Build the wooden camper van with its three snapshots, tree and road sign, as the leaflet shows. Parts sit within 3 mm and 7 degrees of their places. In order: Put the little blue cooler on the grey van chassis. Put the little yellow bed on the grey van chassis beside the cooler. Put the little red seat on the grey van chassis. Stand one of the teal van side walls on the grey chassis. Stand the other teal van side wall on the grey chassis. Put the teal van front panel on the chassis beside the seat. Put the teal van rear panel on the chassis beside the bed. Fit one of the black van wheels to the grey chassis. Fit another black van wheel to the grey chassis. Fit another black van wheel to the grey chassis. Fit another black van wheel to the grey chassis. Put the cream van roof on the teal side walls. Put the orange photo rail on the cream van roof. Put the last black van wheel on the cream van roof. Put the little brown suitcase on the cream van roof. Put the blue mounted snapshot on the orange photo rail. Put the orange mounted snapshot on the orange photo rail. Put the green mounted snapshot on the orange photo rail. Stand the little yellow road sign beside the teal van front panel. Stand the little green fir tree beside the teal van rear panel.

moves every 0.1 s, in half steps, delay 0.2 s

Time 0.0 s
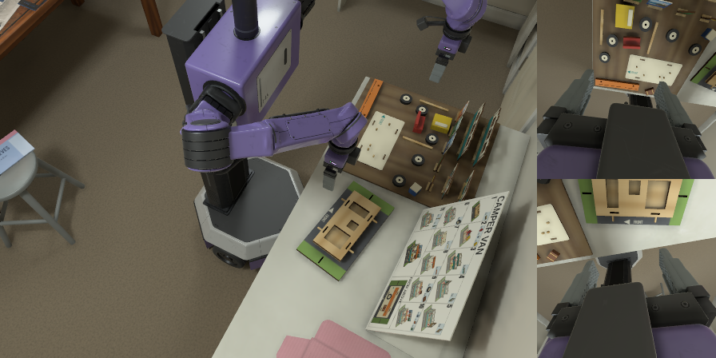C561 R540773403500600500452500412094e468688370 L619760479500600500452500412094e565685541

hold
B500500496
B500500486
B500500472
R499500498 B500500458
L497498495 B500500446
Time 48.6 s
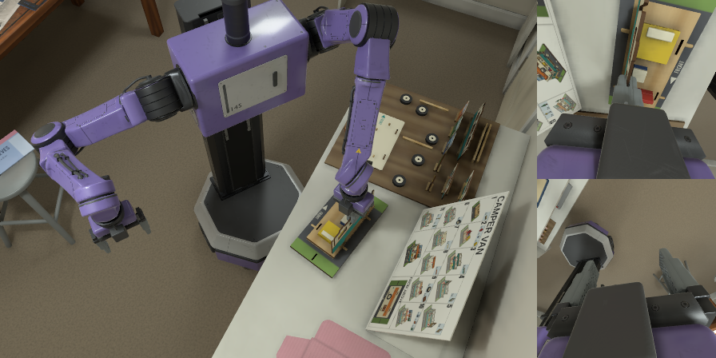C561 R407773359500600500411500455094e358752418 L552802382511599491425514564003e556690447

L499502504
L497502503
L497500503500500502500
L500500500503500505500
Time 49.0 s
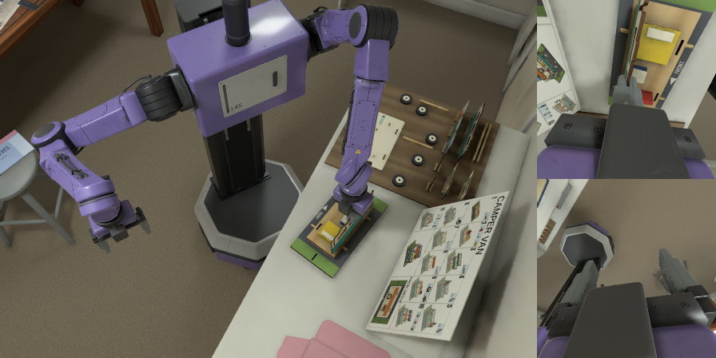C561 R407773359500600500411500455094e358752418 L552803383511599491425514564003e556690447

L503502497508500510500
L506504493513500515500
L510506492514500518500
L510508492511500515500
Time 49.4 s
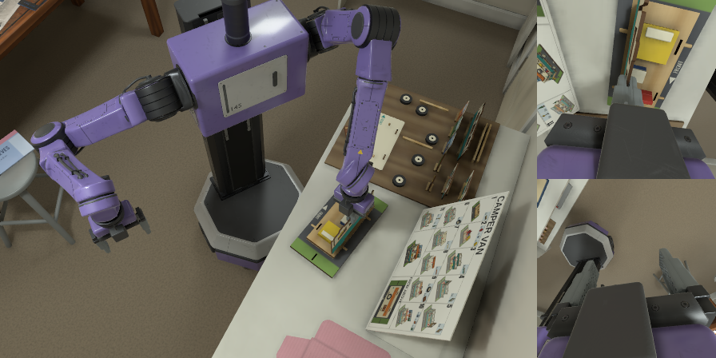C561 R407773359500600500411500455094e358752418 L552803382508599493424511564003e557690447

L507508496508500510500
L505508497
L502506499
hold
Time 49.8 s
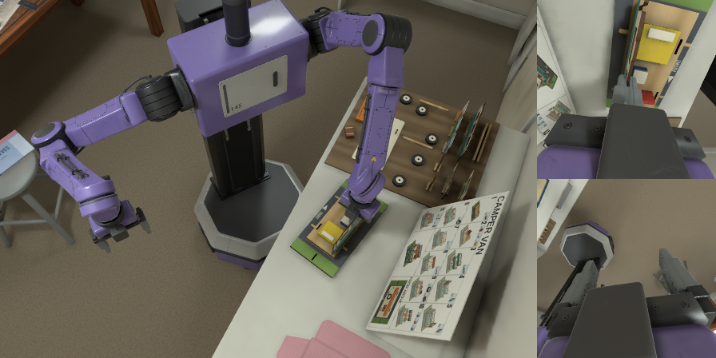C561 R407773359500600500411500455094e358752418 L554804381500600499424501565003e564696445

L500504500
hold
hold
L500504500500500502512
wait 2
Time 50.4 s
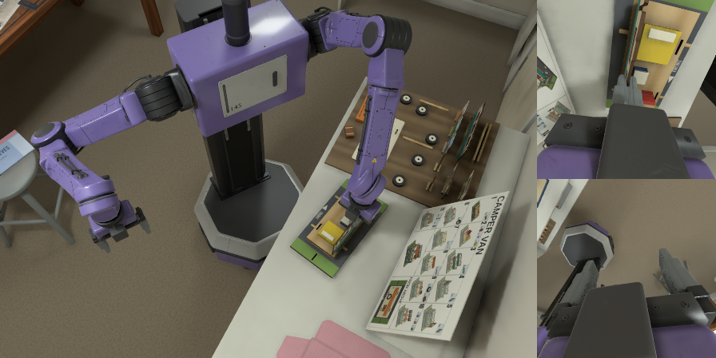C561 R407773359500600500411500455094e358752418 L554805381500600500424500565003e564696445

hold
L500494500
L500486500
L501474502
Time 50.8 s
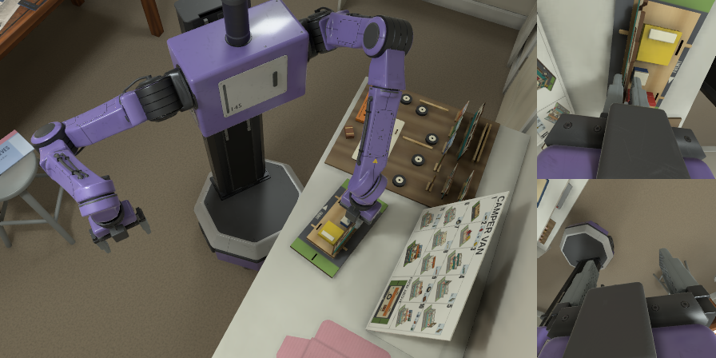C561 R407773359500600500411500455094e358752418 L554805381500600500424500565015e564697445

L505458505
L517448514500498500509
L534446529e526470545
L557456547502496500500
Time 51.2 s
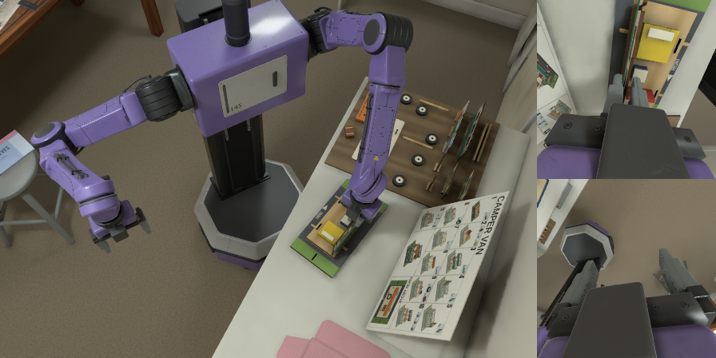C561 R407773359500600500411500455094e358752418 L554801381500600500424500565015e565694448

L581470567501496502500
L600484582503494503500
L609494592503494503500
L612498597503492503500
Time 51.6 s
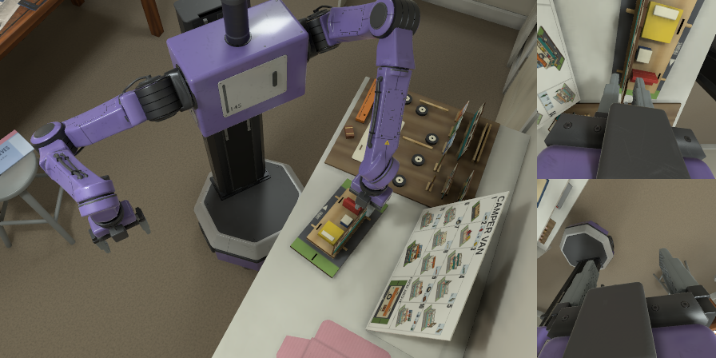C561 R407773359500600500411500455094e358752418 L563794389499600500423499563024e572689458

L612498597503492503500
L614498598503492503500e557502594
L614500598503494503500
L616500598503494503500
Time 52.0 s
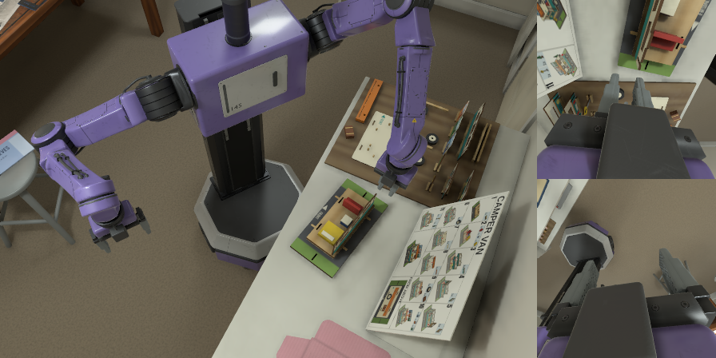C561 R407773359500600500411500455094e358752418 L581793404497600501420497560024e581688472

L616500600503494503500
L616500598503492503500
L616500598504492501500
L616500598504492501500e528524581
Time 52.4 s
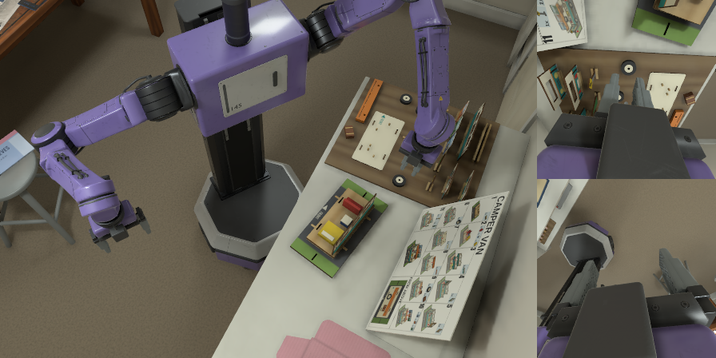C561 R407773359500600500411500455094e358752418 L599793419495600502418495557024e588690487

L616498598504492501500e527528576
L616498598503494503500
L618498599503494503500
L618500599504494501500
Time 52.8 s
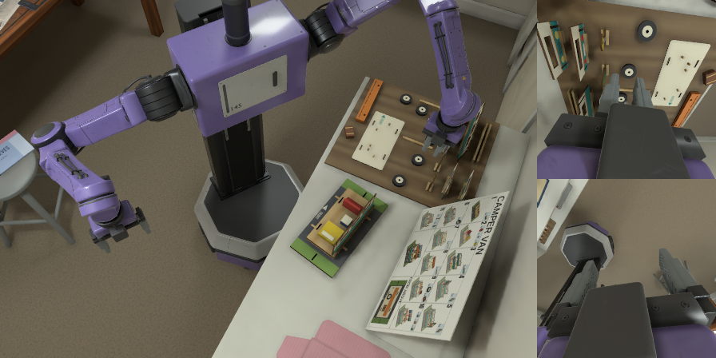C561 R407773359500600500411500455094e358752418 L617793434493600503416493554024e593694500

L618500599504492501500e508516527
L613502595504492501500e502504500
L607504592504492501500e501498480
L592510578e507506479
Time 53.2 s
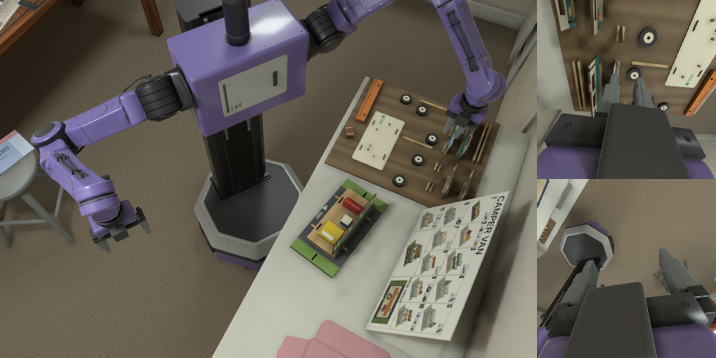C561 R407773359500600500411500455094e358752418 L635793450491600503414491550024e595698506

L574516561
L550522541502498499500
L527522523
L512518509
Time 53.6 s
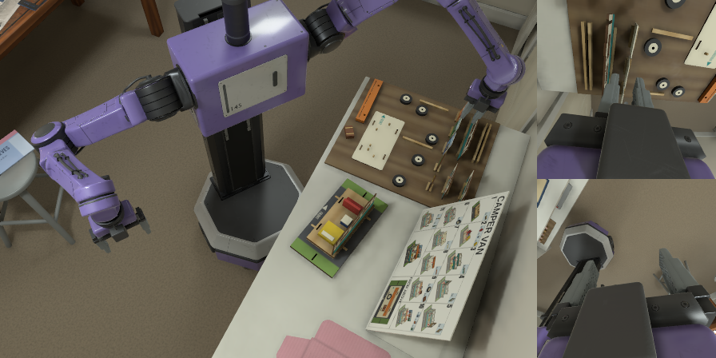C561 R407773359500600500411500455094e358752418 L649795462490599504413490548024e596700504

hold
hold
hold
hold
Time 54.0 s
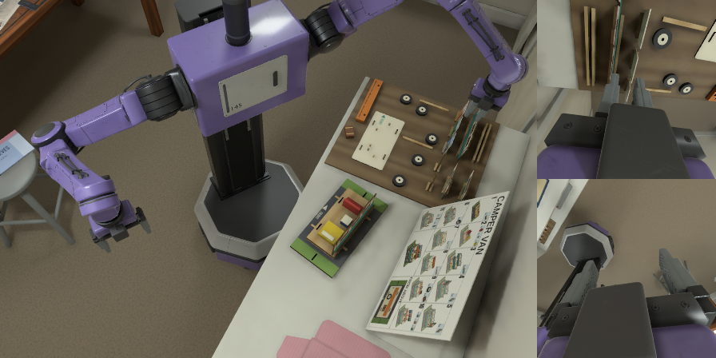C561 R407773359500600500411500455094e358752418 L651797464491599505413490547024e597701503

L504502499
L512504495
L521510491500500502500
L528516486
L529524484
